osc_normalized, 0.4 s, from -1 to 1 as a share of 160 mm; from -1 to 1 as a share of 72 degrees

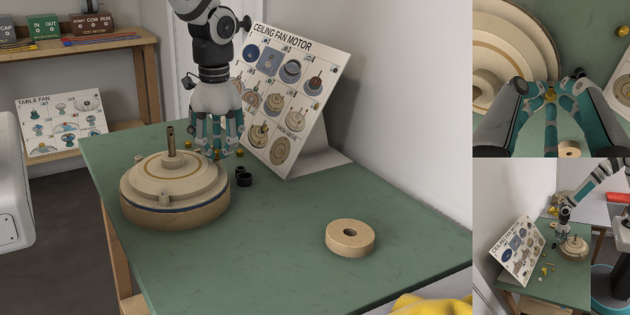R 524 141 95, 0 0 -100, 75 -66 1, 25, tips 0 -20 147, 19 -6 147, 11 17 147, -12 16 147, -19 -6 146. Base. Camera 197 -640 511, 38 80 -46, 90 -43 -1

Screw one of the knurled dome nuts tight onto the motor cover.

[-0.002, 0.000, 0.000, 0.000, 0.007, 0.636, 0.70, 0.000, 0.000, 0.000, 0.000, 0.000, 0.000, -0.004, -0.007, 0.001, 0.000, 0.000, 0.000, 0.000, 0.000, 0.000, 0.000, 0.000, 0.000]
